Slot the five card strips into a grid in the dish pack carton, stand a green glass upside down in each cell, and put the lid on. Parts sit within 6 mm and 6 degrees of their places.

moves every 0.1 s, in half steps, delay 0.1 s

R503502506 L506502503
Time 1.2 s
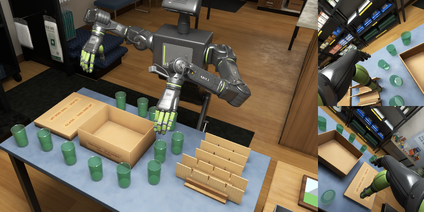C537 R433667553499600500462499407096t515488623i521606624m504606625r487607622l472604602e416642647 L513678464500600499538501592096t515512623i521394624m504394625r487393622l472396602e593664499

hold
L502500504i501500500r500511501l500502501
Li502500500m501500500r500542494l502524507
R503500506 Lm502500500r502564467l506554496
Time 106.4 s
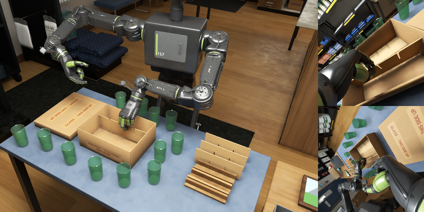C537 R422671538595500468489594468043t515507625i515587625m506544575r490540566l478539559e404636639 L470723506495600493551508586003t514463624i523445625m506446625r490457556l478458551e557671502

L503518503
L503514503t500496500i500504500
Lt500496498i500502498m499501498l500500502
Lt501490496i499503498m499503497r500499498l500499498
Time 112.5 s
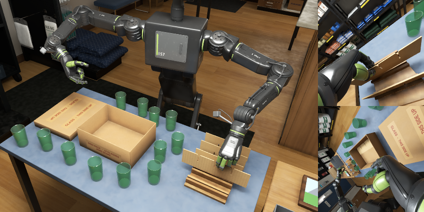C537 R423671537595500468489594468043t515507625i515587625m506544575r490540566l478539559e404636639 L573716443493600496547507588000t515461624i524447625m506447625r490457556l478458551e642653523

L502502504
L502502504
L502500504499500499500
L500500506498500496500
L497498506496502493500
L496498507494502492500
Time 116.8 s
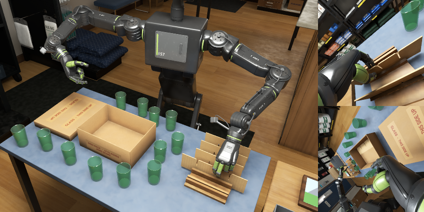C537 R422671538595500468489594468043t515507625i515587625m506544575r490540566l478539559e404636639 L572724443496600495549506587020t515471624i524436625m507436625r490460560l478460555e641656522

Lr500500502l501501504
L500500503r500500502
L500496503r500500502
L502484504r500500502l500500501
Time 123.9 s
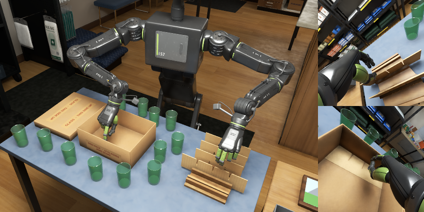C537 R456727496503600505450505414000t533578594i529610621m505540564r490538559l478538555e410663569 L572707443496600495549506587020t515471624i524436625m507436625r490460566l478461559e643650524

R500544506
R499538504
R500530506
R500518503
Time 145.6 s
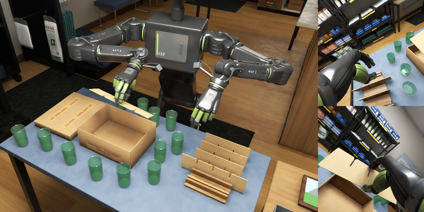C537 R473673493471582451476444420061t515509624i524583625m507586626r490542558l478541553e418644553 L543671463480598504543506590020t515471624i524436625m507436625r490460566l478461559e635645514

R528494505475492518500e515504481 L472464523503498506500
R527494504475492518500 L471466522502498504500e462494467
R527494504476492516500 L471466522502498504500e464490468
R526494505476494516500 L471466522503498506500
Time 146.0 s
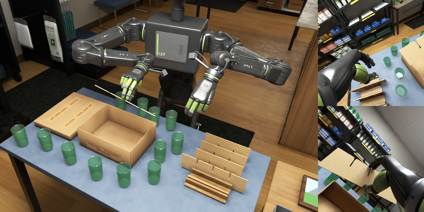C537 R479671493465567435489428431061t515509624i524583625m507586626r490542558l478541553e424644548 L537663467476597505541506591020t515471624i524436625m507436625r490460566l478461559e632642511

R526496505475494518500 L472466523504498504500
R527494504475492518500 L471464522503500506500
R527496504475492518500e515510490 L471464522503500506500
R524496504475494518500e510524495 L471466522503498506500
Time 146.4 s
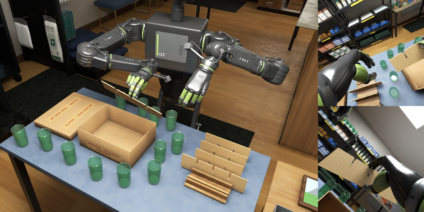C537 R485669492462549422504416446061t515509624i524583625m507586626r490542558l478541553e430646543 L531656471472596507540505591020t515471624i524436625m507436625r490460566l478461559e627640507

R520494505475496518500e503528500 L470466523503498506500
R519494507475496518500e503530503 L471466525502498504500
R520494505474496516500e499530504 L472464523502498504500
R521496504474494516500e496530507 L472466523503498506500
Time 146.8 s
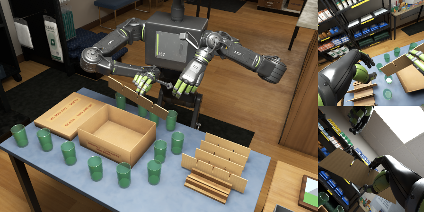C537 R490667492460528413517409463061t515509624i524583625m507586626r490542558l478541553e433653541 L525648476469595508539505592020t515471624i524436625m507436625r490460566l478461559e621636504

R526496502475492518500e496526507 L471466522503498506500
R528496502475490518500e497526509 L471466522504500504500
R526496502476492516500e497524509 L471470522504500504500
R518498504483494512500e495518509 L472488521
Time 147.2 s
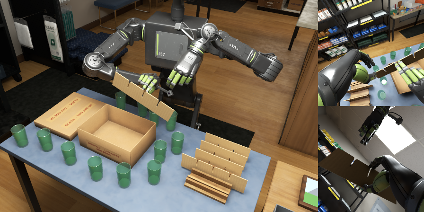C537 R495665491463507407530407481061t515509624i524583625m507586626r490542558l478541553e434659542 L519641480465593511538503593020t515471624i524436625m507436625r490460566l478461559e615632501

R510498504489496509500e490512510 L476512516500498503500
R504500504 L479532513
R503500503499498501500 L481542512
L485538510
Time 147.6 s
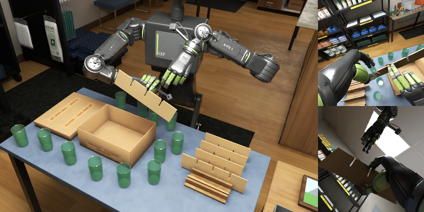C537 R497664491465501407534407486061t515509624i524583625m507586626r490542558l478541553e434661543 L514646482464593511537503593020t515471624i524436625m507436625r490460566l478461559e612634499

L489526509
L494514506
hold
hold
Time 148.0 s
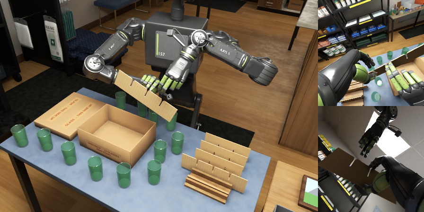C537 R497664491465501406534407486061t515509624i524583625m507586626r490542558l478541553e434660543 L513650482464593511537504593020t515471624i524436625m507436625r490460566l478461559e612636499

hold
hold
L497500506
R503500506 L494498506
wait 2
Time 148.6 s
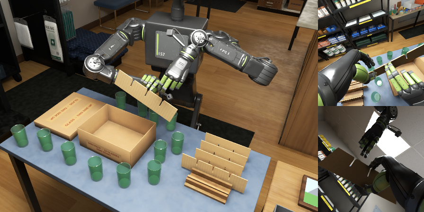C537 R497664491465501406534407486061t515509624i524583625m507586626r490542558l478541553e434660543 L512650482464593511537504593020t515471624i524436625m507436625r490460566l478461559e612636499

hold
L497504503500502500500
L494510500497504500500
L493518496497506500500
L491520495497508500500
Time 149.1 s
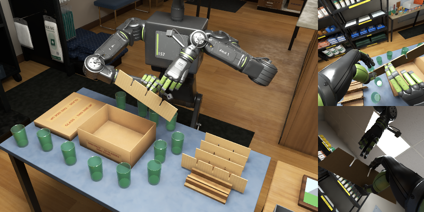C537 R497664491465501406534407486061t515509624i524583625m507586626r490542558l478541553e434660543 L512651482464593510538504592020t515471624i524436625m507436625r490460566l478461559e611636499

L491522495496506502500
L490522496496506502500
L490522502
L490522507
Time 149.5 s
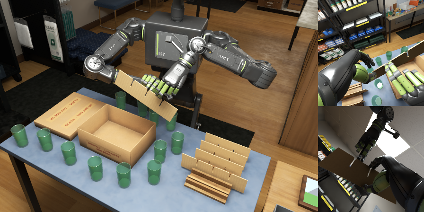C537 R497664491465501406534407486061t515509624i524583625m507586626r490542558l478541553e434660543 L510656480464593510543507590020t515471624i524436625m507436625r490460566l478461559e612640499

L490520507
L492518506t500496500i500504500m500505500
L494512506
Lt500496500i500504500m500505500
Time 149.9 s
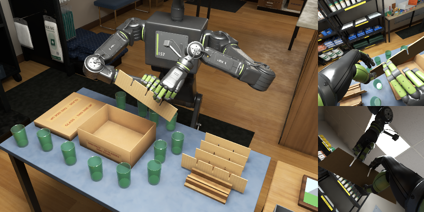C537 R497664491465501406534407486061t515509624i524583625m507586626r490542558l478541553e434660543 L508660480465593510543507590018t515470624i524437625m507436625r490460566l478461559e611642498

Lt500496500i500504500m500505500
L499500504i500504500m500505500
Lt500496500i500505500m500506500
Lt500496500i500505500m500506500
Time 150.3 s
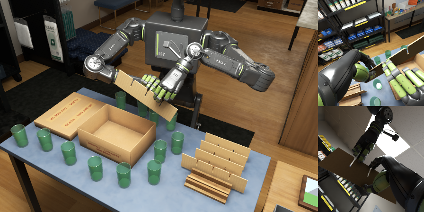C537 R497664491465501406534407486061t515509624i524583625m507586626r490542558l478541553e434660543 L508661480464593510543507590007t515465624i524442625m507443626r490460566l478461559e611642498

Lt500496500i499505500
Lt499500500i499502500m499501499
Lt500495498i499501499m499503498
Lt501490496i499503498m499505497r500500497l501500498
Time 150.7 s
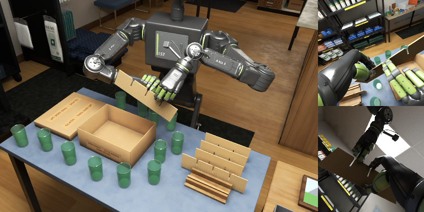C537 R497664491465501406534407486061t515509624i524583625m507586626r490542558l478541553e434660543 L508661480464593510543507590001t515463625i524447626m507447626r490460566l478461559e611642498

Lt502487495i499504498m500506497
Lr500500497l501499497
Lm499507497r500500497
Lt501489497l501500498
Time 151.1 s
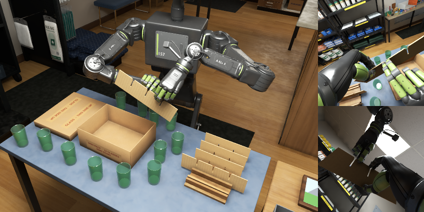C537 R497664491465501406534407486061t515509624i524583625m507586626r490542558l478541553e434660543 L508661480464593510543507590000t515461624i523447625m507448625r490460562l479460556e611642498

Rt500504500 Lr500500497l500500498
Rt500499501i500504501m499500500r500500501l501499501 Li499505498l500500498
Rt500491501i500512501m499508500r500499505l500500503 Lt501489496r500499497l500500498
Rt500485500i500516500m500513500r500499504l501499505
Ri500512499m500513499l500500503 Lr500499498l500499498
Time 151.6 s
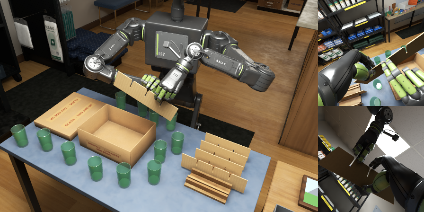C537 R497664491465501406534407486078t515501625i524595627m506593626r490541562l478540556e434660543 L508661480464593510543507590000t515461624i523447625m506448625r490459558l479460553e611642498

Rr500500502
Rr500500502l500500502
Rr500500502 Lr499499499l500499499
Rr500500502
Rl501499501
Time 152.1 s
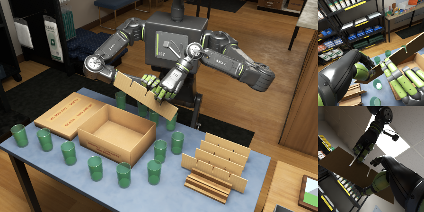C537 R497664491465501406534407486092t515494624i524600626m506601625r490541565l478540559e434660543 L508661480464593510543507590000t515461624i523447625m506448625r490458557l478459552e611642498

Rr500499501 Lt500489496r500499499
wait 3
R502502507
R505502515
R509502525e496520510
R515500539e493534516
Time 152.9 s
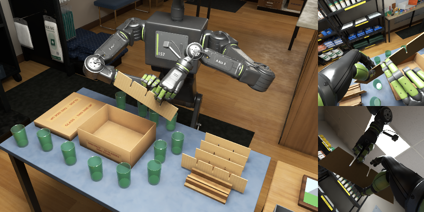C537 R497664492465501406534407486092t515494624i524600626m506601625r490540566l479539560e434663543 L508661480464593510543507590000t515461624i523447625m506448625r490457556l478459551e611643498

R518500550e496542518
R520502555e501544520
R521502553e503542520
R517500543e499532518
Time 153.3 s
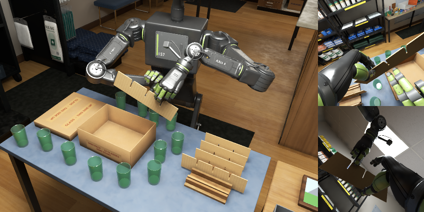C537 R501664502465501406534407486092t515494624i524600626m506601625r490540566l479539560e436673547 L508661480464593510543507590000t515461624i523447625m506448625r490457556l478459551e611643498

R512502531e496522516
R508502518
hold
hold
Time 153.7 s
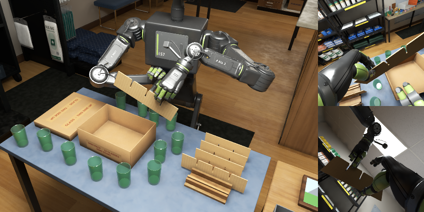C537 R503664507465501406534407486092t515494624i524600625m506601625r490540566l479539560e438677548 L508661480464593510543507590000t515461624i523447625m506448625r490457556l478459551e611643498

hold
R490502499509490505500e455484524 L497504492
R477500492520480511500e416466545 L495506476
R461498483529468516500 L492510462
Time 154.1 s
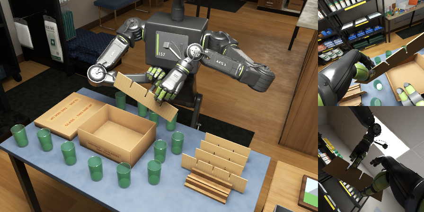C537 R501664506471506404539410482092t515494624i524600625m506601625r490540566l479539560e430675552 L508661477464593510543507590000t515461624i523447625m506448625r490457556l478459551e610643498

R453498477536458520500 L489514451t500489496i499504499
R448498476542456520500 L490516444
R446498479542458520500t500505500i500496500m500494500 L490514447
R429500491540464516500t500512500i500488500m500487501 L489516456499502499500
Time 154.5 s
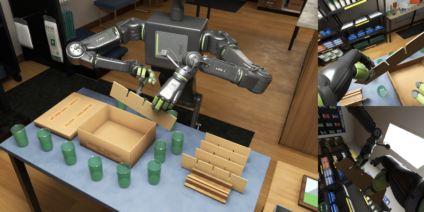C537 R491664500499532405560424474090t515495625i524599626m506599625r490540566l479539560e405649573 L505664464465593510543507590000t515461624i523447625m506448625r490457556l478459551e608645497

R408504507540472510500t500512500m500487501 L485518472497502497500e460504487
R392506521540480507500t499511500i500490500m500488500 L476522496496504496500
R381508530538484503500t499511500i500489500m500488500 L468522516496506493500
R379506534537484502500t500512500i500489500m500488500 L464526526494508492500
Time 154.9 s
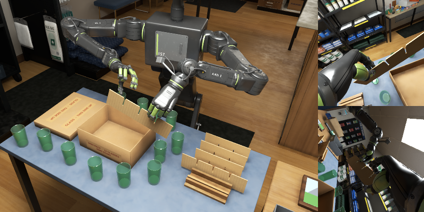C537 R469667503511558419569437465060t515509625i524585626m506583625r490540566l479539560e397638609 L500669462469594509547507588000t515461624i523447625m506448625r490457556l478459551e602646495

R378508536537484502500t500510500i500489500m500488500e508490571 L465528528494508492500
R379508532537486505500t500509500i500488500m500487500e505498532 L467528526494508492500
R379510529540488507500t500509500i500487500m500489500e500494500 L467526526496508493500
R382512529538486506500t500510500i500494500m500494500 L468526528496508493500
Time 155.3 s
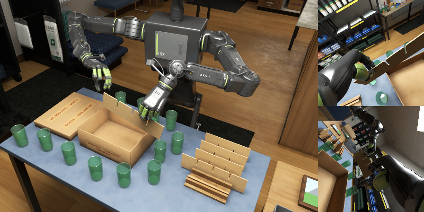C537 R445670509517576437574448457035t515520625i524572626m506569626r490540566l479539560e399639624 L493674466475596507552507585000t515461624i523447625m506448625r490457556l478459551e597647494

R385510529536486506500t500504500i500495500m500497500 L468526528494508492500
R383512527537486507500t500505500 L468528528495508490500
R383512527538484506500t500503499i500496499m500497499l500500499 L468526528496506493500
R386512527537484505500i500499500m500500499l500500499e492450398 L468528528496506493500
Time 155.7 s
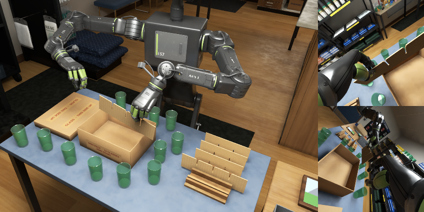C537 R415674517520592466580465452021t515528625i524564626m506564626r490540566l479539560e398636620 L485681472482598504558507581000t515461624i523447625m506448625r490457556l478459551e586648493

R390510526536486506500t500501500l500500501e496454386 L468528528494508492500
R414506521529488508500m500501500l500500501e498472388 L468526528494508492500
R448506514520492505500e502482402 L467526529496508493500
R479504508510496504500 L468526528496508493500t499489496i499505498
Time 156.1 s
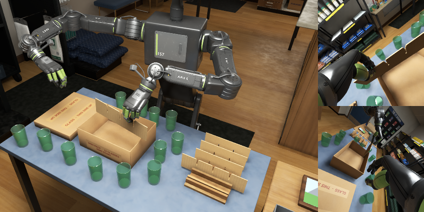C537 R394676522520597488585477452020t515529625i524564626m506564625r490540566l478539560e398631608 L477687478488599501563506577000t515461624i523447625m506448625r490457556l478459551e577649493

L470526529494508492500
R504500504 L470526529494508492500
L468526528497508492500
L474522522496506493500e454504508
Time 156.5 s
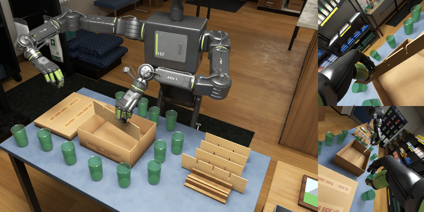C537 R393676522519598489585478453020t515529625i524564626m506564625r490540566l478539560e398631606 L470692483495600498568505573000t514461624i523447625m506448625r490457556l478459551e568651494

L483516517496504496500
L493508510499502499500
R507498504
hold
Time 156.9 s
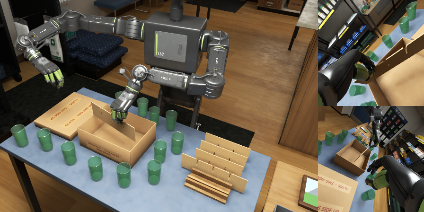C537 R393676522518598489585479453020t515529625i524564626m506564625r490540566l478539560e398631606 L467695485497600497570504572000t514461624i523447625m506448625r490457556l478459551e564650495

hold
L502502504500504503500
L500506503500508503500
L499512501499510504500
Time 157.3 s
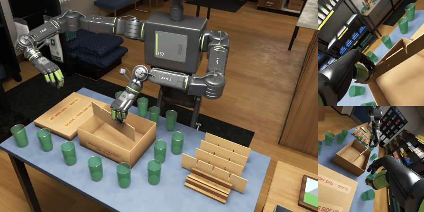C537 R393676522518598489585479453020t515529625i524564626m506564625r490540566l478539560e398631606 L466695485496600497572505570000t514461624i523447625m506448625r490457556l478459551e565651495

L501520501499510504500
L503532503499506504500
L503542503500502503500
L502558504
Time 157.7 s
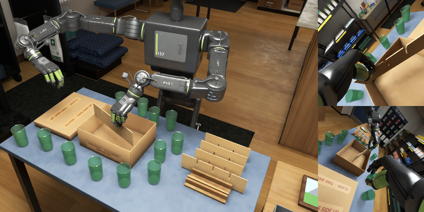C537 R393676522518598489585479453020t515529625i524564626m506564625r490540566l478539560e398631606 L466701484493600497575508566000t514461624i523447625m506448625r490457556l478459551e567656495

L503568503
L504572504e489536512
L504570504
L503558503
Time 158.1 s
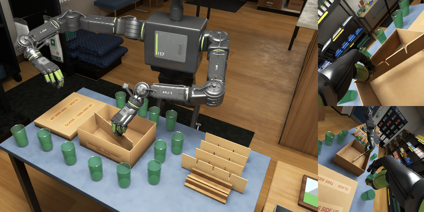C537 R393676522518598489585479453020t515529625i524564626m506564625r490540566l478539560e398631606 L466715484493600497575508566000t514461624i523447625m506448625r490457556l478459551e567662496

L504542504
L504520504
L503506506
hold
